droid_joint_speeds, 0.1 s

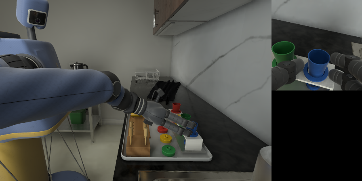R joints 118 78 -122 136 -30 -47 -155, 756 -379 962, 91 5 -41, 8 -99 7, 42, tips 0 -33 176, 15 32 178, -15 32 178. Torso joints 530. Base. Camera 525 -839 1219, 9 96 -26, 100 -9 1

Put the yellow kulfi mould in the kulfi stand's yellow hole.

[0.37, -0.51, 0.14, 0.07, -1.41, 0.50, 1.61, 0.73, 0.000, -0.022, -0.001, 0.000, 0.000, 0.000, 0.000, 0.016, -0.001, 0.000, 0.000, 0.000, 0.00]
